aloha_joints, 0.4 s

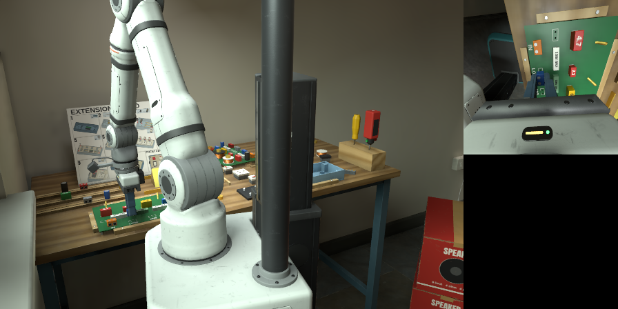R joints 63 19 141 0 21 -76, 207 -293 50, -1 1 -100, 22 -98 -1, 14. Torso joints 493. Base. Camera 142 766 544, -21 -93 -31, -97 23 -2
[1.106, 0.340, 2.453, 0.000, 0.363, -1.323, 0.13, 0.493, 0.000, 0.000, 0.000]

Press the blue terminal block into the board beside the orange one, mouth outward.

[1.106, 0.354, 2.454, -0.001, 0.348, -1.322, 0.00, 0.493, 0.000, 0.000, 0.000]
